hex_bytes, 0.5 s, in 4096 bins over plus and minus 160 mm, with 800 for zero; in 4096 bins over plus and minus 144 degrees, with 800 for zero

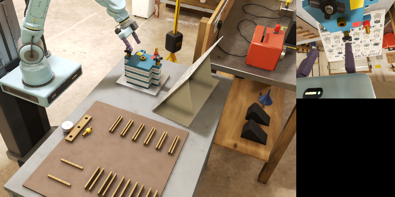R -23 728 1237, 54 80 -26, 43 0 90, 67. Base. Camera 962, 3 66 75, 100 -4 0

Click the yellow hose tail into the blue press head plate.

90225487681D8A781812E800800800
